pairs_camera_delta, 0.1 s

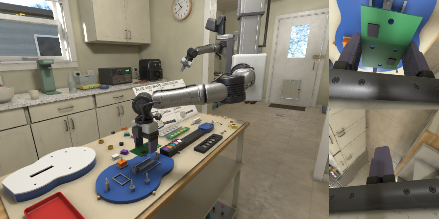R 160 -362 1648, -48 80 36, 84 54 -8, 0. L -74 144 705, 3 96 27, 76 15 -63, 67. Base. Camera 436, -3 -96 -27

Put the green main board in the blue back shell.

R: position x=+0 y=+0 z=+0 | L: position x=+0 y=+19 z=+6 grip=-10 | base forward=+0 left=+0 turn_left=+0.0
